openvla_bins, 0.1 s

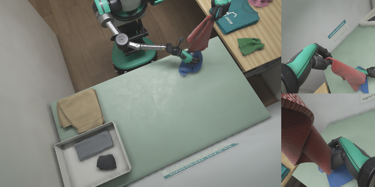R 410 -281 1225, 82 -23 53, 43 85 -29, 47, tips 15 17 124, 21 78 125, 4 79 125, -13 79 122, -28 81 109. L 382 -403 881, 5 55 83, -10 -83 56, 0, tips 16 -44 123, 25 -57 126, 4 -56 125, -13 -50 121, -28 -52 110. Base. Camera 1206, -2 -29 -96

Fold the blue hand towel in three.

128 128 128 128 128 128 133 128 128 128 128 128 128 128 128 128 128 128 128 128 128 128 128 128 128 128 128 128 0 128 128 128 128 128 128 128 128 128 128 128 128 128 128 128 128 128 128
